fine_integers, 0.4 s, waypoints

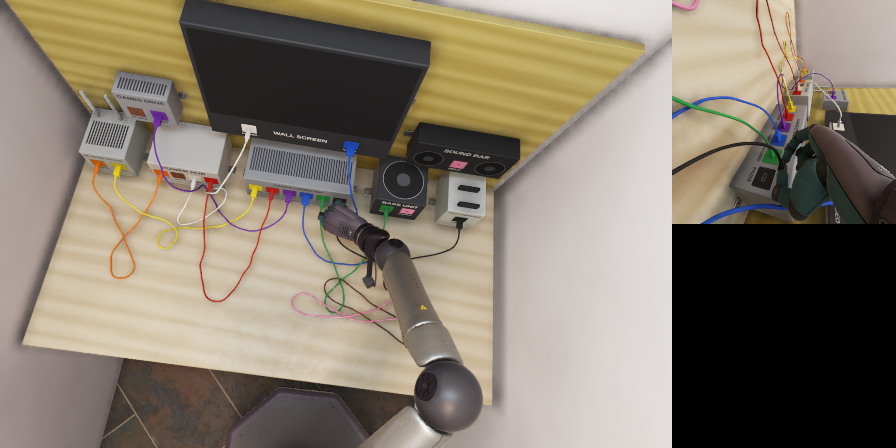R 713 10 102, 73 1 -68, 2 100 3, 4, tips 18 33 106, 20 59 108, 6 46 62, -10 43 55, -22 42 50. Base. Camera 313 88 1158, 33 -7 -94, 11 -99 11
71251,960,10241,357,23161,280,450,1795,3309,10621,1975,5945,10834,645,4573,6184,-1046,4326,5549,-2210,4206,5043,0,0,0

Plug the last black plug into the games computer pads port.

72253,849,6133,502,23039,609,0,1901,4142,10230,2057,4979,10252,647,4492,6238,-1058,4340,5510,-2145,4141,5105,12,-3,2
